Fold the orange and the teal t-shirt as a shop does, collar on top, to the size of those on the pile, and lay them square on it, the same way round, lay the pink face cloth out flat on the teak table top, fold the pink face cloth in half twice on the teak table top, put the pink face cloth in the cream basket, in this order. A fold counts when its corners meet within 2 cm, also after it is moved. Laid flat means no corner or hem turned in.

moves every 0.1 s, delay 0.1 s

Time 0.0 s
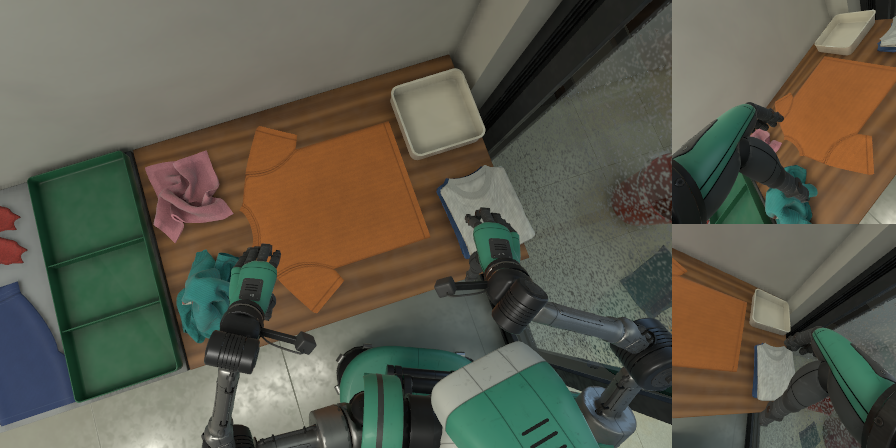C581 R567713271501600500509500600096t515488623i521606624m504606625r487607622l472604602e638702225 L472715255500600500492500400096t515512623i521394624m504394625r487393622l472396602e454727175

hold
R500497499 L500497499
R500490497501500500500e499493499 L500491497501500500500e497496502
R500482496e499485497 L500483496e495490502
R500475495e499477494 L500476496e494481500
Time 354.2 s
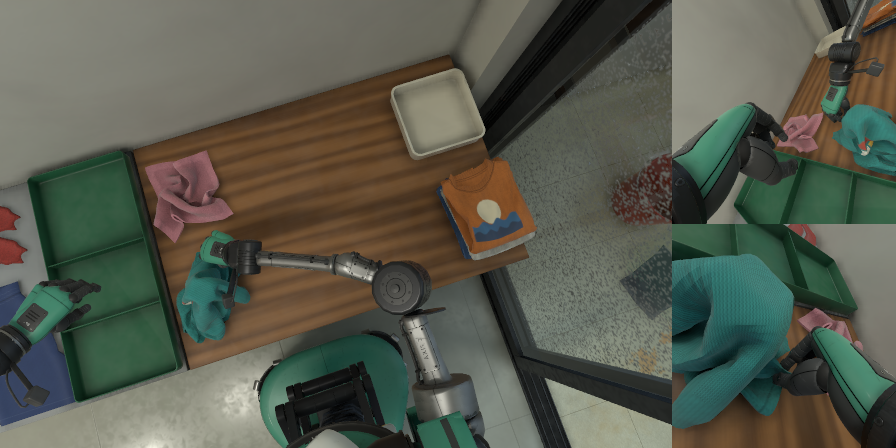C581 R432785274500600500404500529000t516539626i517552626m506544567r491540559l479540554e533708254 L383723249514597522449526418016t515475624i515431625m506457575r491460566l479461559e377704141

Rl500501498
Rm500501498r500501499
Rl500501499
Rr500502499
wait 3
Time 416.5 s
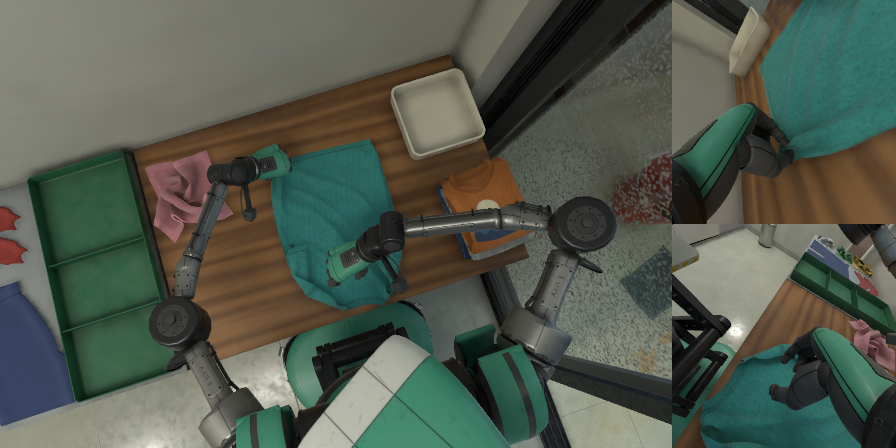C581 R509764260506598482405500470020t515522625i515571625m506544574r490540566l478539560e608695280 L465787333492596525405500469000t515462623i516445624m507455563r490457556l478458551e429722237

R477502514505504501500
R476503515505504501500e477491506
R475503515506504502500
R475504515506504502500
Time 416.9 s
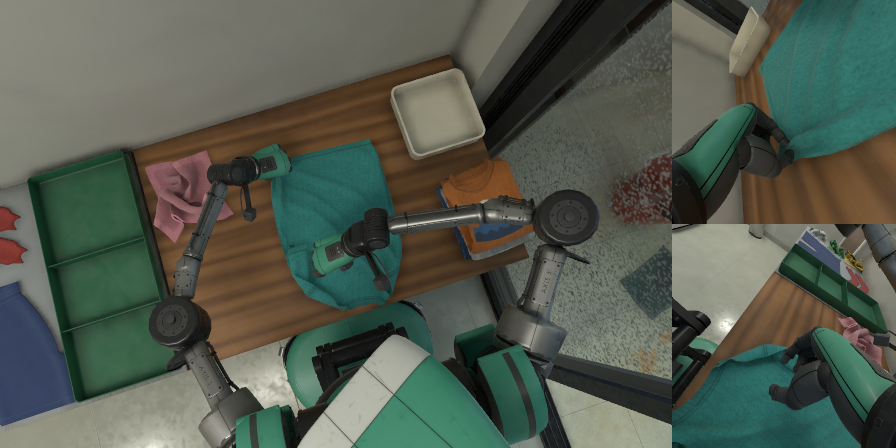C581 R500765266504599487403501474020t515522625i515571625m506544574r490540566l478539560e600693283 L465787333492596525405500469000t515462623i516445624m507455563r490457556l478458551e429722237

R477509515506505501500
R479511515505505501500
R481512513505504502500
R484513511504504502500e480496502
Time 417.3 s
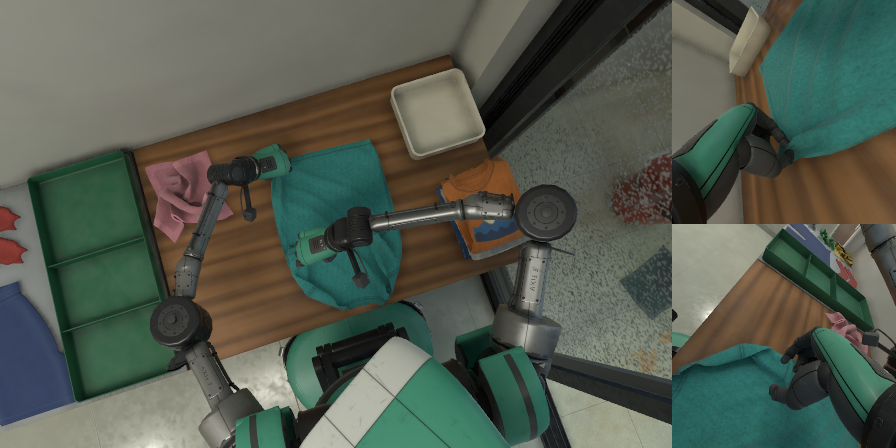C581 R490768272502600495402501480020t515522625i515571625m506544574r490540566l478539560e591690284 L465787333492596525405500469000t515462623i516445624m507455563r490457556l478458551e430722237

R487512509504504501500e482495501
R490510507503503501500e486498501
R494505505
hold
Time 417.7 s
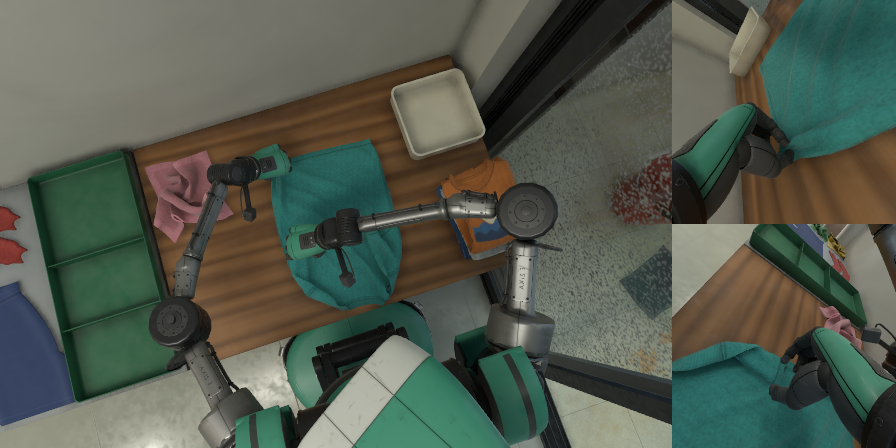C581 R484772276500600500401500485020t515522625i515571625m506544574r490540566l478539560e584689285 L465787333492596525405500469000t515462623i516445624m507455563r490457556l478458551e429722237

hold
hold
hold
hold
R496502500
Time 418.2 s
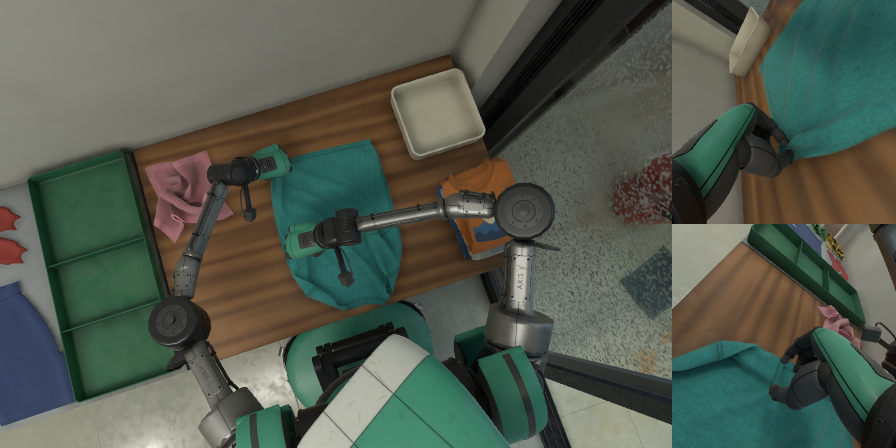C581 R484773277500600500401500485020t515522625i515571625m506544574r490540566l478539560e584690285 L465787333492596525405500469000t515462623i516445624m507455563r490457556l478458551e429723237

R492503500
R488506500
R487507501
R487509501
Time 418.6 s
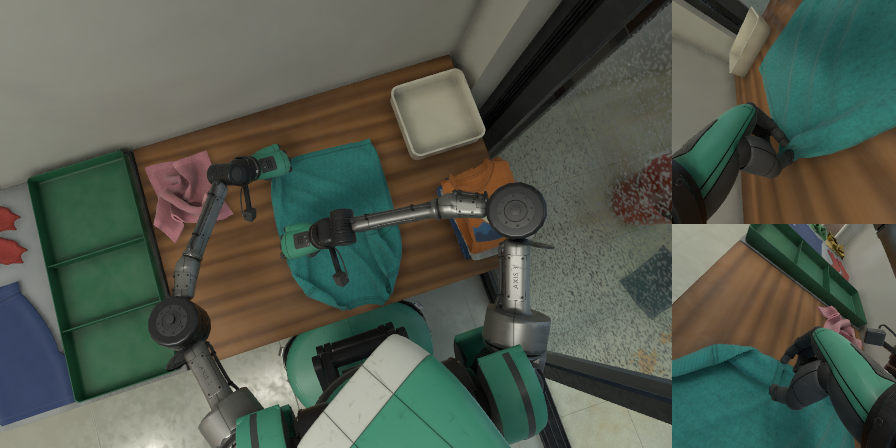C581 R481775276500600500401500485020t515522625i515571625m506544574r490540566l478539560e581691286 L465787333492596525405500469000t515462623i516445624m507455563r490457556l478458551e429723237

R489510502
R491511501
R494512500
R496512500
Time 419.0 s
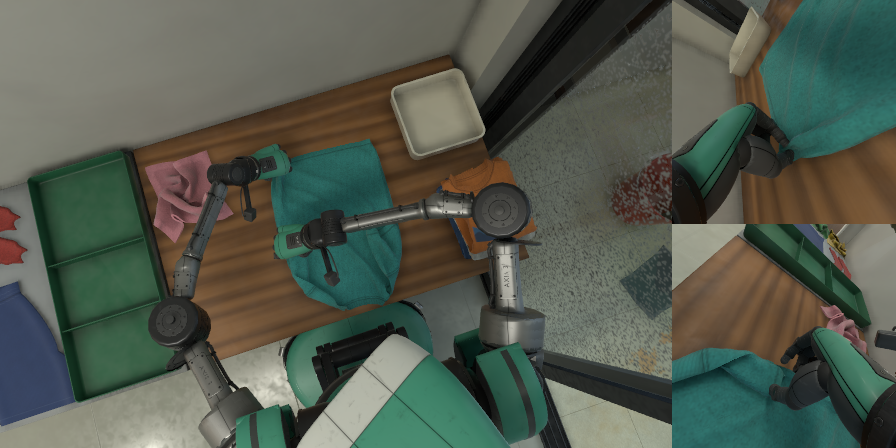C581 R476779277500600500401500485020t515522625i515571625m506544574r490540566l478539560e576694286 L465787333492596525405500469000t515462623i516445624m507455563r490457556l478458551e429723237

R497512500e493503500
R498510501
R499508501
R500505501
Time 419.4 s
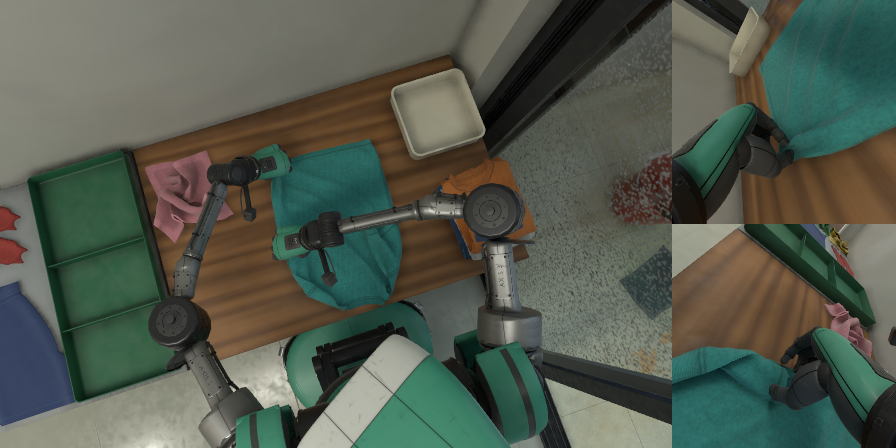C581 R475784277500600500401500485020t515522625i515571625m506544574r490540566l478539560e573695286 L465787333492596525405500469000t515462623i516445624m507455563r490457556l478458551e429722237

R500502500
hold
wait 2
Rt500506500i500497500
hold
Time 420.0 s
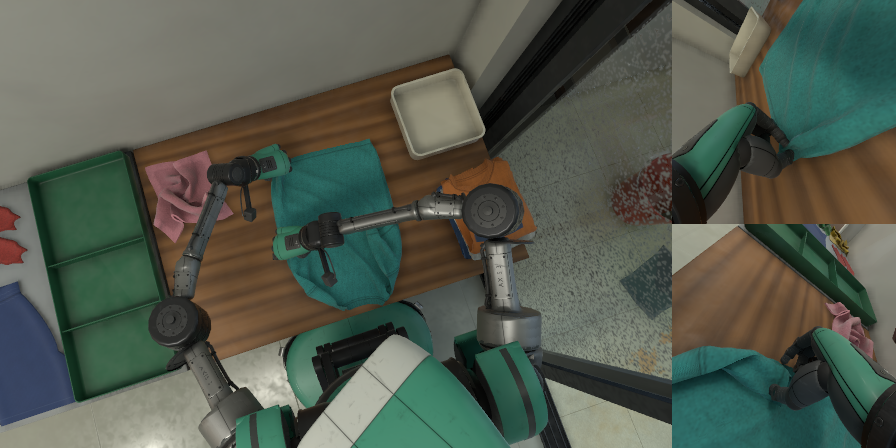C581 R475785277500600500401500485020t515522625i515571625m506544574r490540566l478539560e572696287 L465787333492596525405500469000t515462623i516445624m507455563r490457556l478458551e429722237

Rt500506500i500496500
Rt500505500i500497500
Rt500505500i500496500
Rt500504500
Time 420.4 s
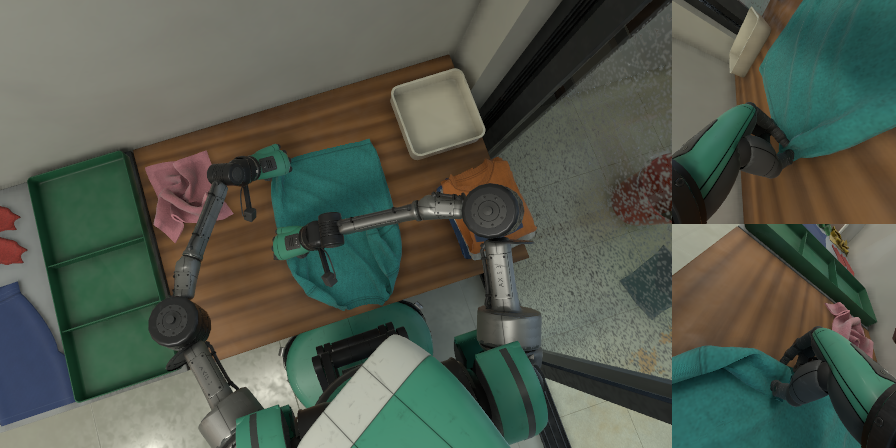C581 R475784277500600500401500485012t515529625i516568625m506544574r490540566l478539560e572696287 L465787333492596525405500469000t515462623i516445624m507455563r490457556l478458551e429722237

Rt500505500i500496500
Rt500505500i500496500
Rt500505500i500496500
Rt500505499i500496500
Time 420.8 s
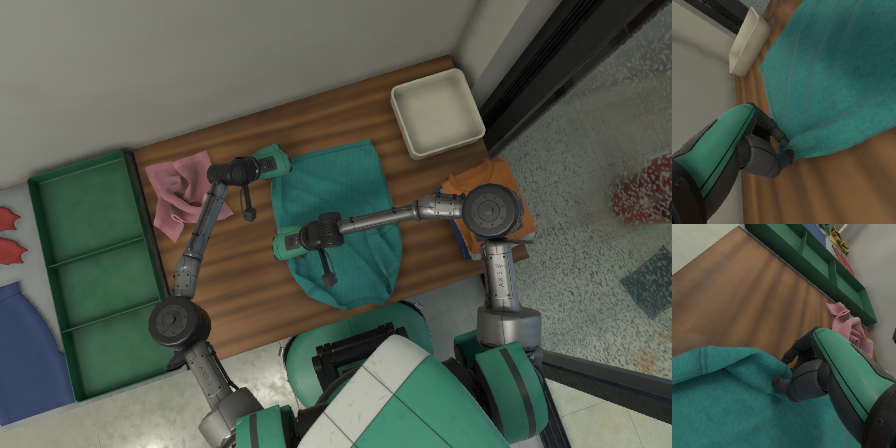C581 R475784277500600500401500485004t515534625i516564625m506544574r490540566l478539560e572696287 L465787333492596525405500469000t515462623i516445624m507455563r490457556l478458551e429722237

Rt499505499i500496500
Rt499505500i500496500
Ri501495500
Rt500504500i500495500
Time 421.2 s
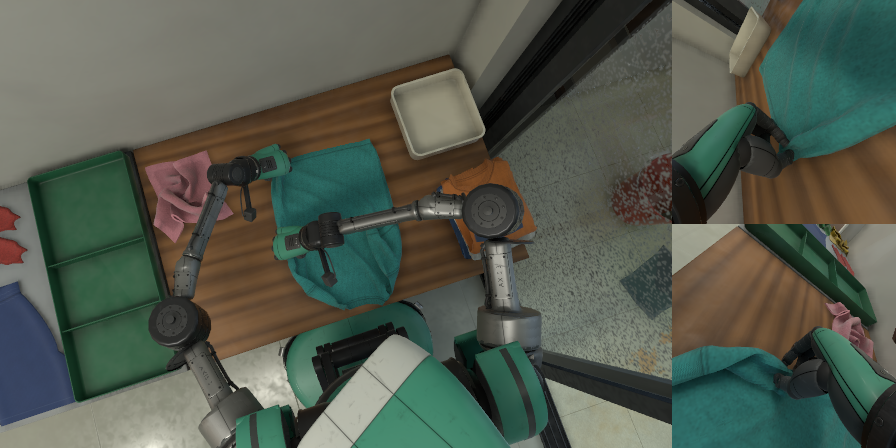C581 R475784277500600500401500485000t515539624i516560626m506544574r490540566l478539560e572696287 L465787333492596525405500469000t515462623i516445624m507455563r490457556l478458551e429722237

Rt501507500i501494500
Ri501492499
Rt500507499i501491499
Rt500509498i501492498
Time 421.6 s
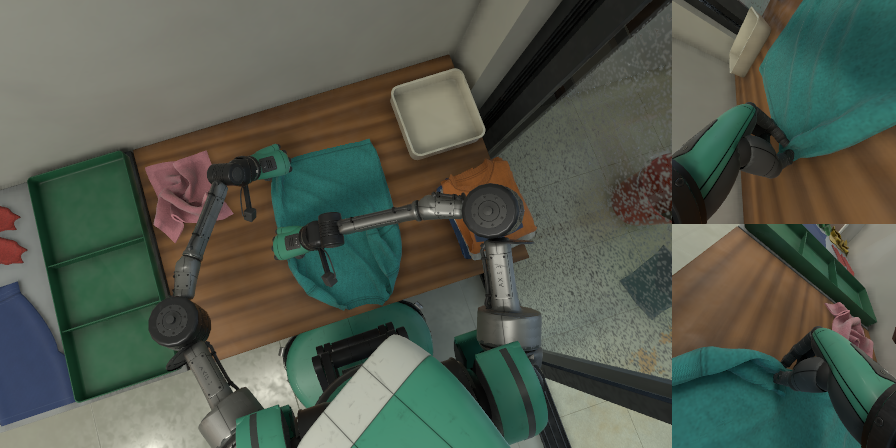C581 R475784277500600500401500485000t515541626i516558627m506544574r490540566l478539560e572696287 L465787333492596525405500469000t515462623i516445624m507455563r490457556l478458551e429722237

Rt501515495i502486495m500500498r500501498l501500498
Rt502522493i503482494m500500497r500500497
Rt502524492i503481493m500500497r500500497l501500497
Rm500500497r500500497
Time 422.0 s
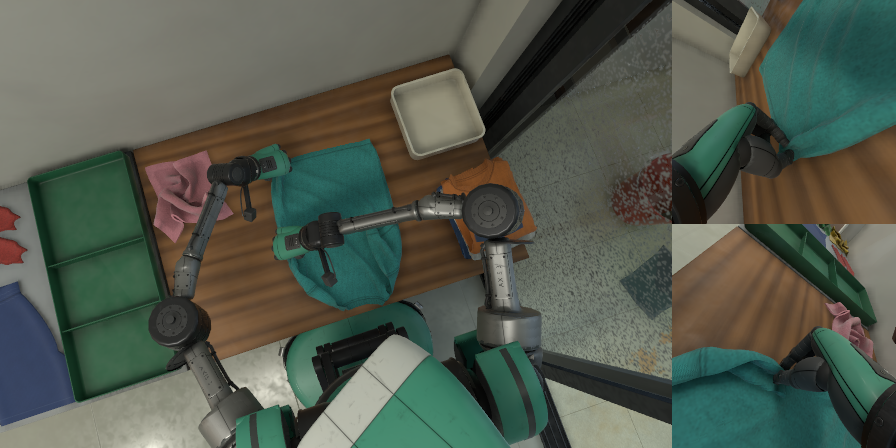C581 R475784277500600500401500485000t515539626i516555626m506544572r490540564l479539558e572696287 L465787333492596525405500469000t515462623i516445624m507455563r490457556l478458551e429722237

Rm500500497r500500497l501500497
Rm500500497r500500497
Rm500500497r500500497l500501498
Rm500500497r500501497l500500498
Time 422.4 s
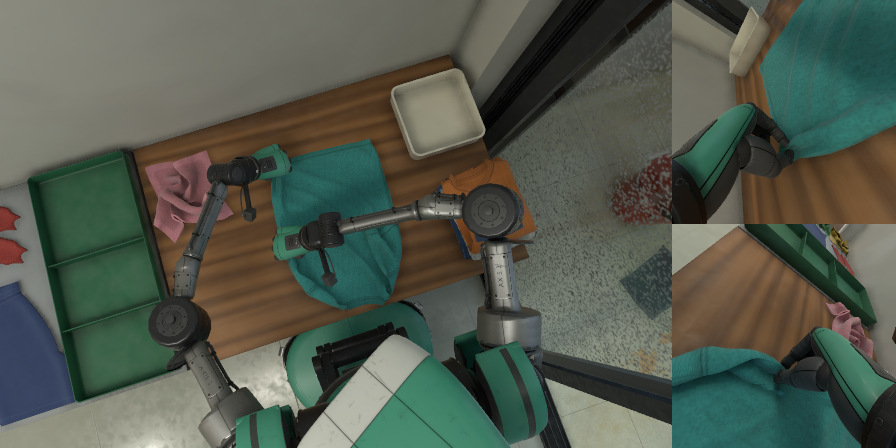C581 R475784277500600500401500485000t515541626i516557627m506544569r490540561l479539555e572696287 L465787333492596525405500469000t515462623i516445624m507455563r490457556l478458551e429722237

Rm500500497l500500498
Rm500500497r500501498l500501498
Rm500500497
Rm500501498r499501498l500501499
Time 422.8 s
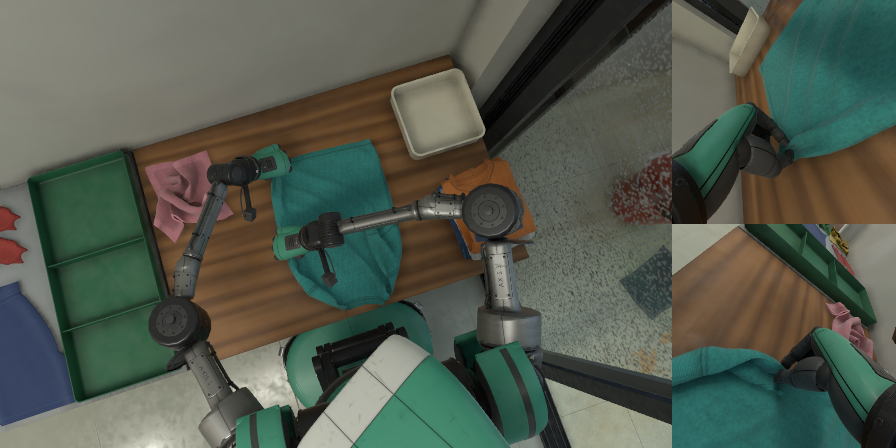C581 R475784277500600500401500485000t515541626i516557627m506544565r490541558l479540553e572696287 L465787333492596525405500469000t515462623i516445624m507455563r490457556l478458551e429722237

Rl500501499
Rr500501499
Rr500502499l500501499
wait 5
R498495499500499500500
R497490497500498500500
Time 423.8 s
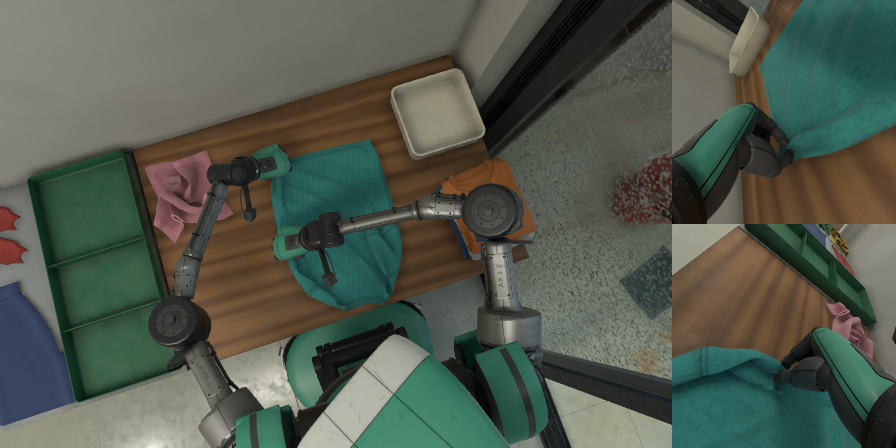C581 R475784277500600500401500485000t515541626i516557627m506545563r490543556l478542551e572696287 L465787333492596525405500469000t515462623i516445624m507455563r490457556l478458551e429722237

R495485495500496500500
R495484494500495500500
R494486493500495500500
R493489491499494500500
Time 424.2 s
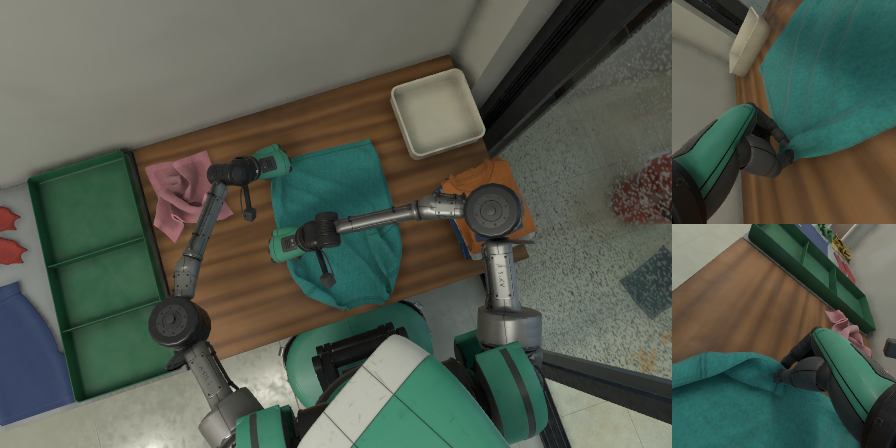C581 R474779275500600500402500481000t515541626i516557627m506545563r490543556l478542551e573696287 L465787333492596525405500469000t515462623i516445624m507455563r490457556l478458551e429722237

R491492488498492500500
R490495486498490500500
R489496483498489499500
R489497481498489499500
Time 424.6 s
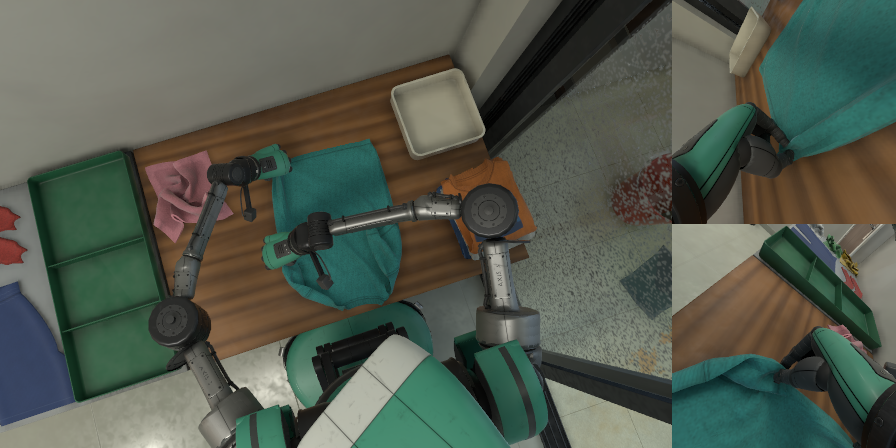C581 R471776271500600499404500471000t515541626i516557627m506545563r490543556l478542551e571698287 L465787333492596525405500469000t515462623i516445624m507455563r490457556l478458551e429722237

R489498481497489500500e487509499
R491499481497488500500
R493500483497489500500
R495501483498489500500
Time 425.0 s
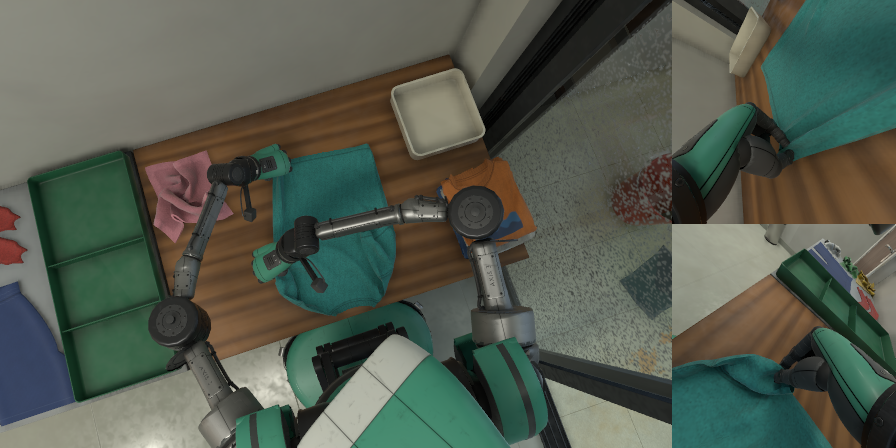C581 R466775263501600496410499456000t514541626i516557627m506545563r490543556l478542551e566702286 L465787333492596525405500469000t515462623i516445624m507455563r490457556l478458551e429722237

R497504485498490500500
R498505485498491500500
R499507486498492500500
R499507488498492501500
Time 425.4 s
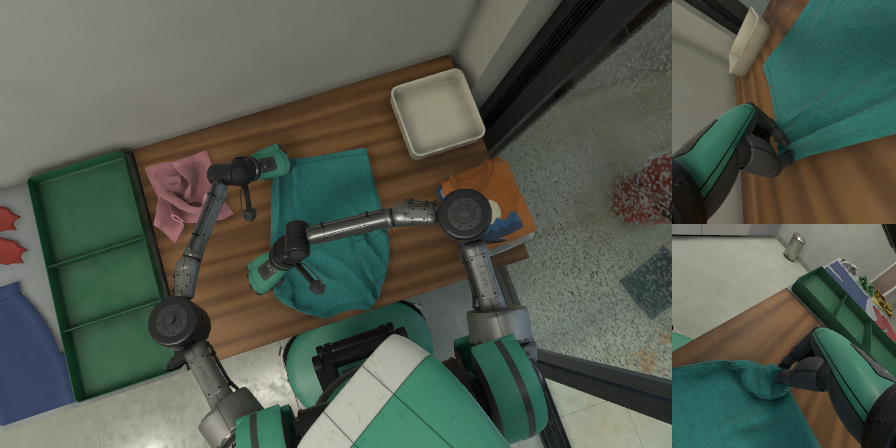C581 R465776257502600494417498444000t513542626i516556627m506545563r490543556l478542551e562707286 L465787333492596525405500469000t515462623i516445624m507455563r490457556l478458551e429722237

R500507492498493501500
R500506494499495500500
R500504496
hold
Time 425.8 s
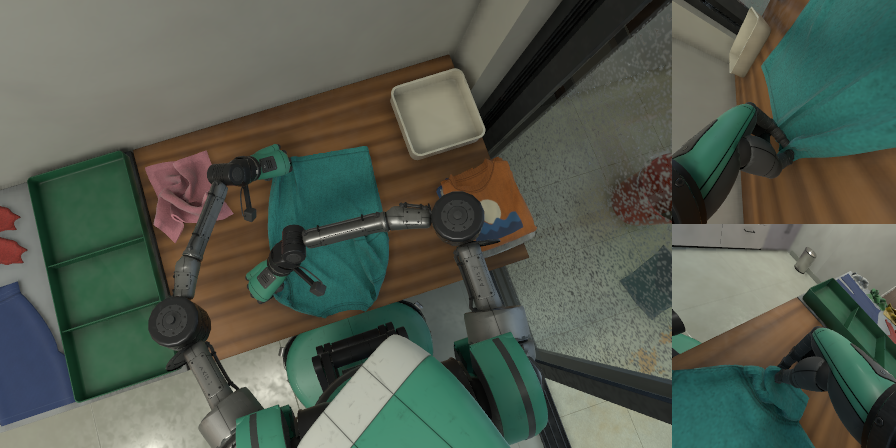C581 R465779253502600492423497436000t513542626i516556627m506545563r490543556l478542551e560711285 L465787333492596525405500469000t515462623i516445624m507455563r490457556l478458551e429722237

hold
R501500501
hold
hold
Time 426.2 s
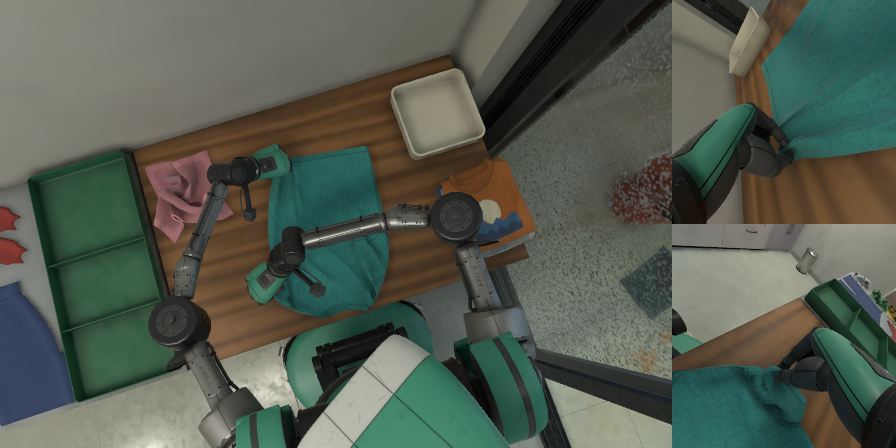C581 R465779252503600492423497436000t513542626i516556627m506545563r490543556l478542551e560711285 L465787333492596525405500469000t515462623i516445624m507455563r490457556l478458551e429722237

hold
R500497501500501500500 L498500499
R501494501499502501500 L497498499499500501500
R502491501499503501500 L496494499499500502500
R504489501499504501500 L496491499499500503500t501492498i501507498
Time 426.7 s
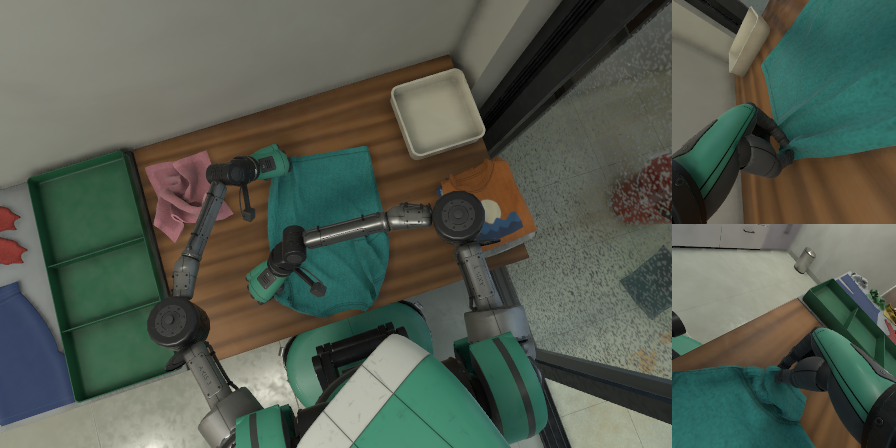C581 R465778253502600491422496437000t513542626i516556627m506545563r490543556l478542551e561711285 L464787333491597524405499469000t515461623i516445624m507455563r490457556l478458551e428722236

R506488502499505501500e510489502 L496489499499501503500t500496499i500503499
R508489502498506502500 L496490499499501503500t500498500i500502500r499500501
R509490503498506502500 L497489500499501503500t500497499m500500501l501500501
R511491503498506502500 L499490500499501503500
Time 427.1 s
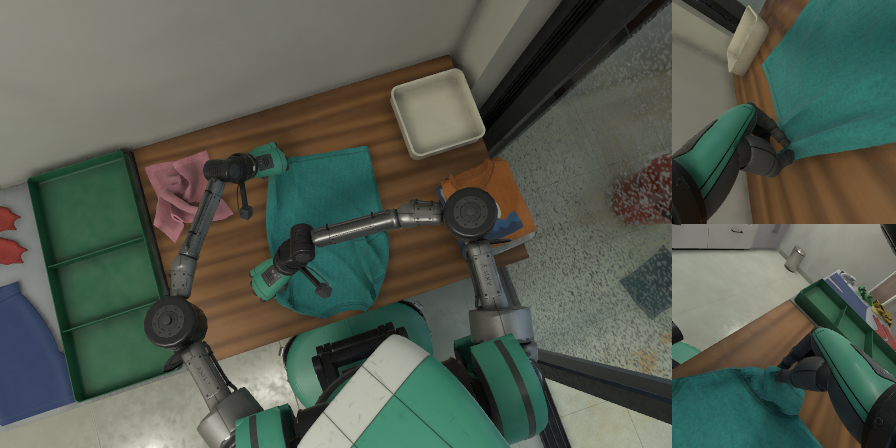C581 R467774253499599489418493443000t513542626i516556627m506545563r490543556l478542551e565707286 L462783332488596523405495470000t515462624i516444624m507455563r490457556l478458551e428719237

R514491504498507503500 L501489501499500504500i500503499m500500502r500500501
R517493504498508504500 L503489500499500505500
R522494505497509505500 L505488500499500505500l500501501
R525494505497509505500e538494500 L507490500498501505500
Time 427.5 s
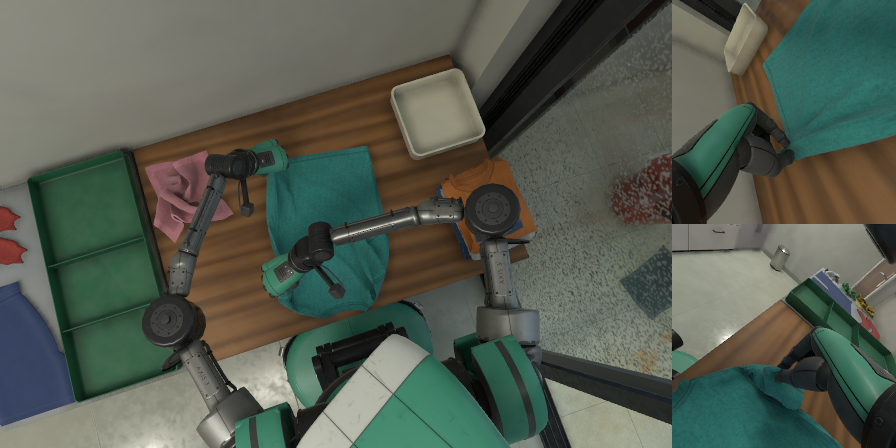C581 R473770255493599487413488452000t513542626i516556627m506545563r490543556l478542551e575705287 L462778333482596522405489470000t515462623i516445624m507455565r490458557l479458552e428716237

R527495506497509505500e537494497 L508492502498501505500
R527497505497508504500 L508494502498500505500
R525499504498508505500 L508495502499500505500
R523503503498508504500 L508500501499500505500
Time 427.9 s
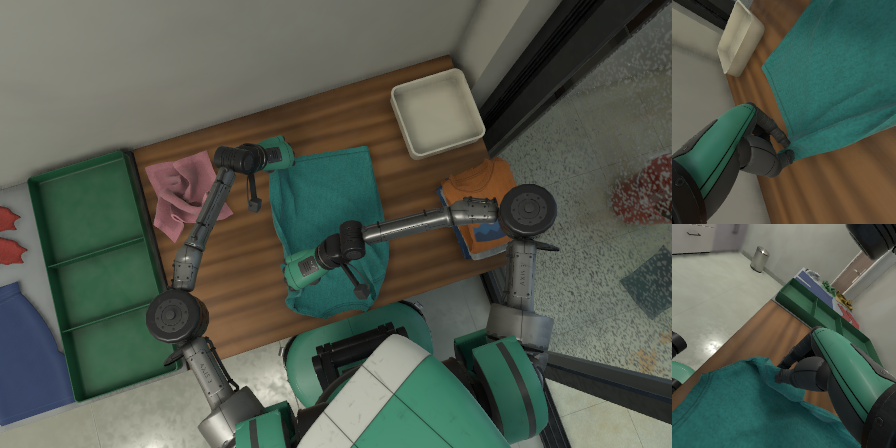C581 R483768257484598484409479464000t513542626i516556627m506545563r490543556l478542551e590703286 L465775333476595520406482471000t515462623i516445624m507455565r490458558l478459553e431713240

R520504503498507504500 L508502501499500505500
R518506503498506504500 L507503502499500505500
R516508503499506504500 L507504501499500505500
R515509503499506503500e519502493 L507504501499500505500
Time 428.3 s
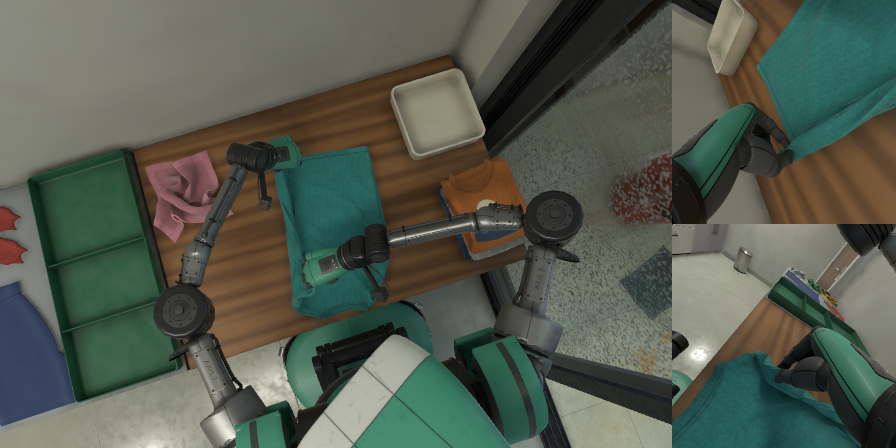C581 R491770258476596484408473473000t513542626i516556627m506545563r490543556l478542551e602705283 L468776334469593519407475472000t515462623i516445624m507455565r490458558l478459553e434711242

R514509502499505503500e516500494 L506505501499500504500
R512509502499504503500e515502494 L505506501499500503500
R510509502499504502500e512503495 L505506501499500503500
R508507501500504502500e510504495 L505504501
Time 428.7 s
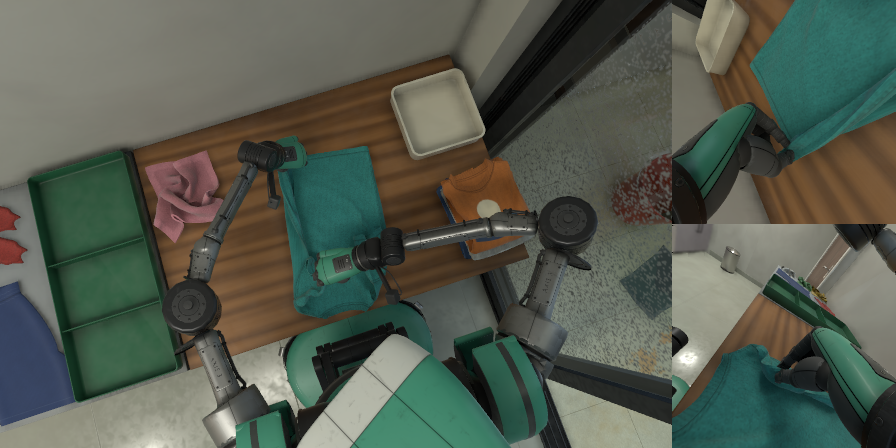C581 R496774260471594485407468480000t513542626i516556627m506545563r490543556l478542551e609706281 L470778334464592517409470472000t515462623i516445624m507455565r490458558l478459553e438711244

R505505499500502501500e506504497 L503503500500500502500
Re503501499
hold
hold
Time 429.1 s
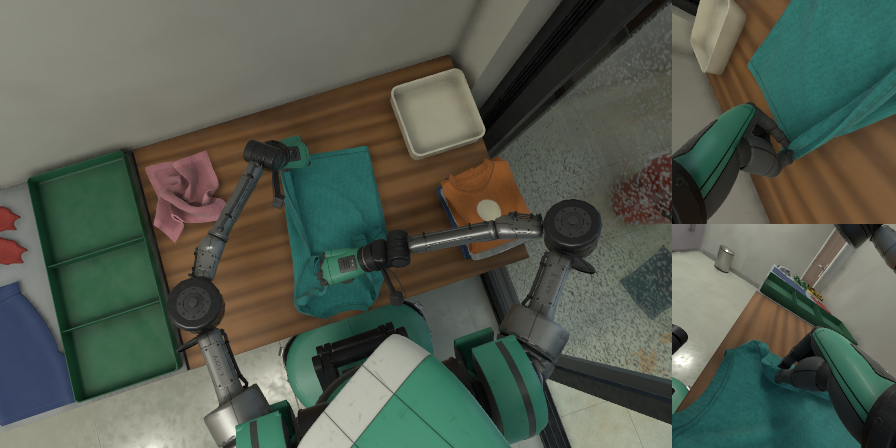C581 R498776259469594485407467483000t513542626i516556627m506545563r490543556l478542551e612707279 L471779334462591517410468472000t515462623i516445624m507455565r490458558l478459553e440711245

R500499500
hold
hold
hold
hold
R500500500
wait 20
R503501501 L500500500
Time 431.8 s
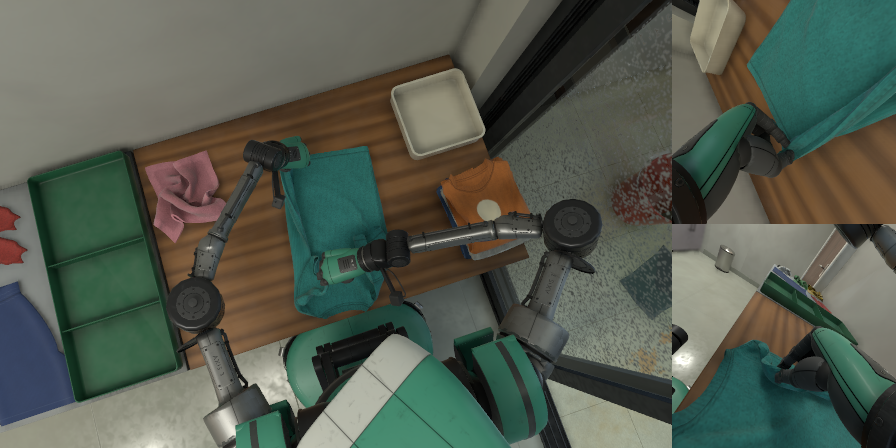C581 R498776260470594485407467483000t513542626i516556627m506545563r490543556l478542551e612707279 L471779334462591517410468472000t515462623i516445624m507455565r490458558l478459553e439711245

R506502501500500501500 L500501500
R510504502 L501502500
R512504502
R513505503500500501500 L502501500
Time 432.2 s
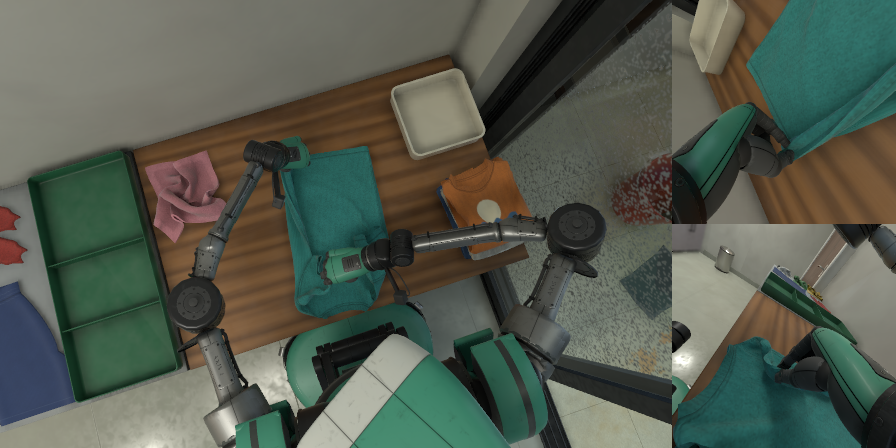C581 R500777260469594485407466483000t513542626i516556627m506545563r490543556l478542551e615709278 L471780334462591517410468472000t515462623i516445624m507455565r490458558l478459553e440712245

R514505502 L502502500
R514506502499500501500
R514505502 L501502500
R514506503500500501500 L501502500
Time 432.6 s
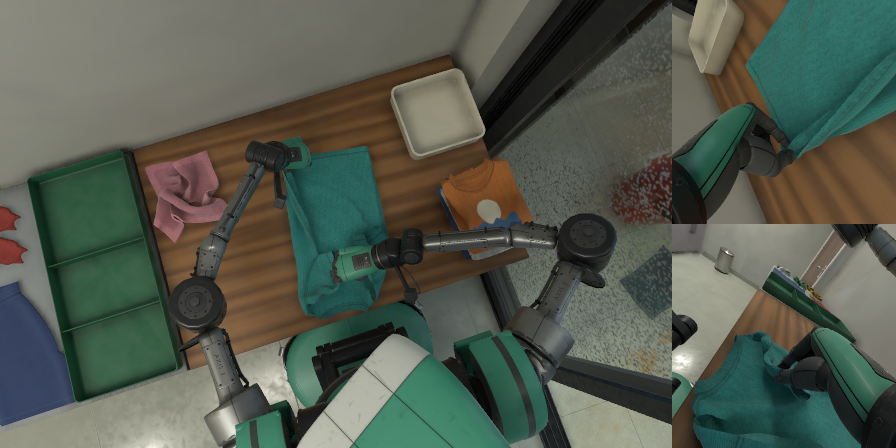C581 R506779261467593485408465483000t513542626i516556627m506545563r490543556l478542551e621713273 L472780335462591517410468472000t515462623i516445624m507455565r490458558l478459553e440712245

R513505502500500501500
R510504502 L501501500
R508503501
hold
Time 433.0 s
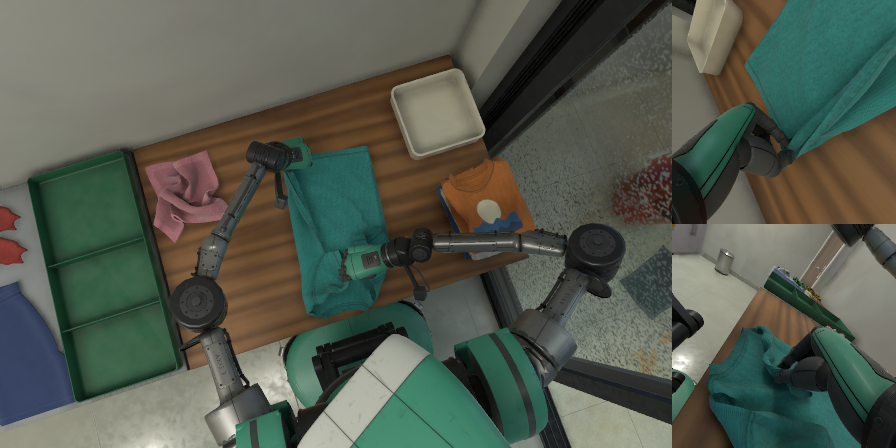C581 R510781262466593485408464483000t513542626i516556627m506545563r490543556l478542551e626716269 L472781335462591517410468472000t515462623i516445624m507455565r490458558l478459553e441713246

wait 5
R500500499
hold
hold
hold
R501499500t503518494i503483494m500500501r500500501l500500501 L501500500t500498499i500502499m499500501r500501501
R503499500t502505498i501494497m500501503r500500503l500500503 L503500500t500504500i499496500m499501503r500500502l501501502
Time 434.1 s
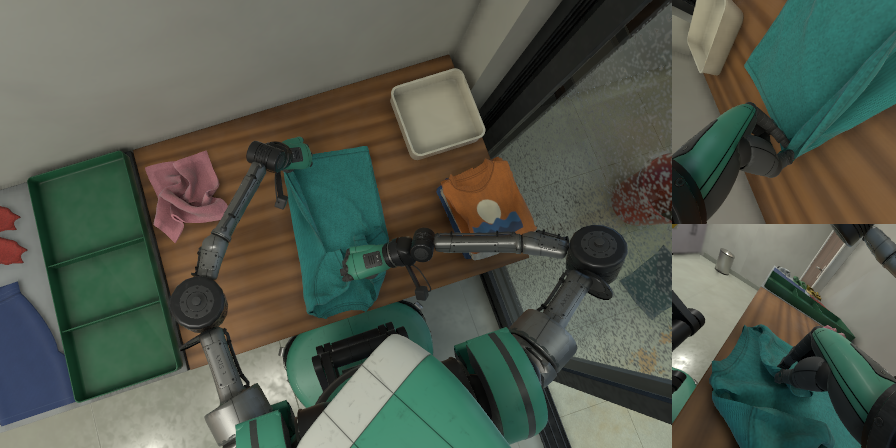C581 R511781262467593485408464483000t513542626i516556627m506545563r490543556l478542551e627716268 L472781335462591517410468472000t515462623i516445624m507455565r490458558l478459553e441713246

R504500500t502490499i499506498m500499506r500499505l501498506 L504500501t500511501i499489501m500500505r500503504l500501504
R504500500t501486499i498510499m500498509r500498505l501498507 L504500501t500512501i499488501m500499505r500501506l500501503
R503500501t501484498i498511499r500499504 L503500501t500509501m500499504r500501505
R503499501t500491499i499507500m500500505l501499503 L503499501l501500502
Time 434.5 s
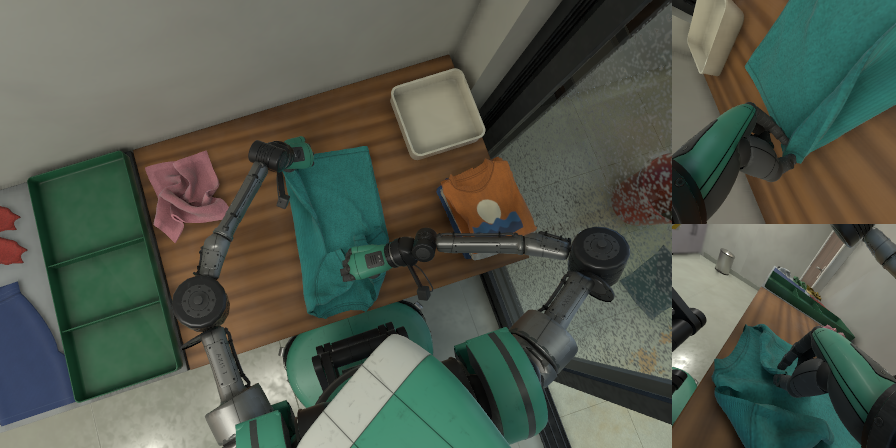C581 R512781262467593485408464483002t515535625i516560625m506544569r490542561l478540556e628716267 L474781335462591517410468472010t515470624i515436625m507456570r490460562l478460556e442713246

R504500501t500497500i500502500m500500502r500500502l500500501 L503499501m500500502r500500502
R504500500500500501500r500500502l500500501
Lm500501501l500500502
R501499500r500500502 Lm500501501
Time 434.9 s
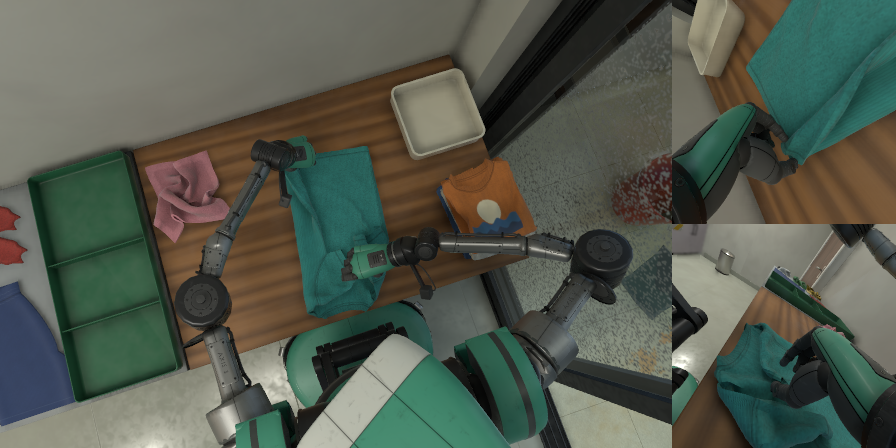C581 R514781263466593485408464483014t515527624i515567625m506543574r490542564l478539559e629716266 L475781335462591517410468472016t515475624i515432625m506455573r490460566l479461558e442713246

Rr500499501
Rr500499501
R500500500r500499501
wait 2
R501500500500500498500 L502500500500500498500
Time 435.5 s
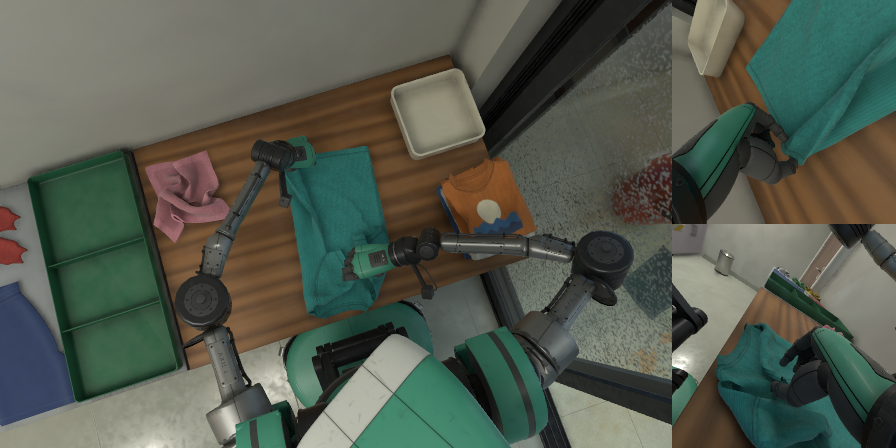C581 R514781263466593485408463483013t515527625i515567625m506543574r490540566l478539560e630716265 L475781335462591517410468472016t515475624i515432625m506456574r490460566l478461559e442713246

R502499501501500497500 L503501500500501496500e499500500
R503499501501500496500 L504502501501501495500
R504499502501500495500 L505502501502501495500
R505498502501499495500e498490503 L508501501502502494500
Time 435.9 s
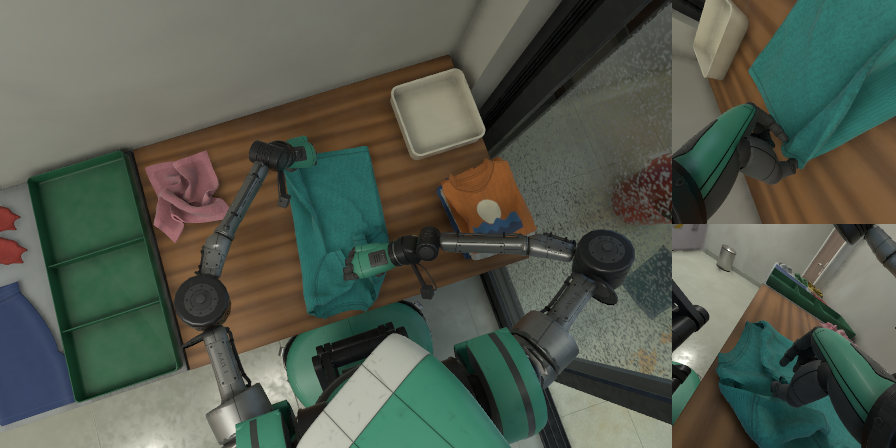C581 R515781263470594485407467483013t515527625i515567625m506543574r490540566l478539560e629715266 L476782336467593518408472473016t515475624i515432625m506456574r490460566l478461559e442713246

R505497502501499494500e498490503 L509501501501502493500
R505497502501499494500e498490503 L510501502502502492500
R506497503502500493500e498493502 L512501502502502492500
R506495504502500494500e499493501 L512500503502502492500
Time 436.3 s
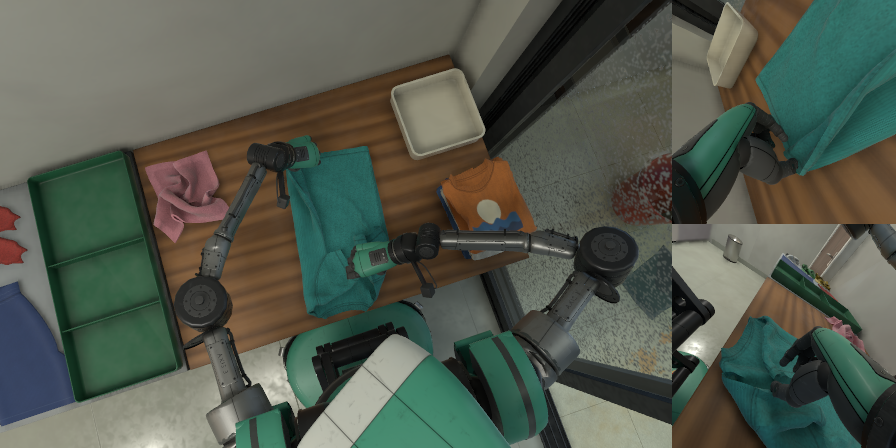C581 R517780264477596486405475482013t515527625i515567625m506543574r490540566l478539560e629712267 L480783336477595521405482475016t515475624i515432625m506456574r490460566l478461559e442716246

R506494504501500494500 L512499503502502492500
R506493503501499495500 L512499503502502493500
R505493503501499495500 L513500502501502494500
R504493502501500496500 L512499502501501495500
